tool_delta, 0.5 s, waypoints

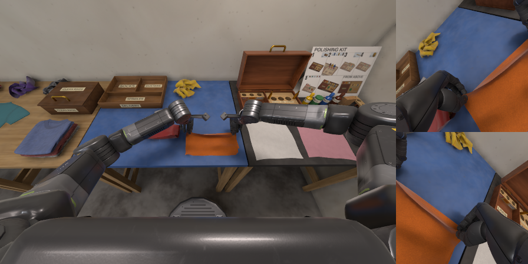R 185 579 410, 2 98 -21, -9 22 97, 0, tips 14 35 124, 17 49 125, 4 47 125, -12 47 121, -27 49 110. L -46 580 410, -2 98 -22, -12 -22 -97, 0, tips 17 -43 123, 21 -57 124, 4 -51 125, -13 -50 121, -28 -52 109. Base. Head 0 54. Camera 623, 0 82 58, 100 0 0

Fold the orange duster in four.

R498524515503501500500t504521492i503486494m501496498r500500500l500500500 L497477514497500500500t500486494i499506498m500506497r500500500l500500500 B500500500
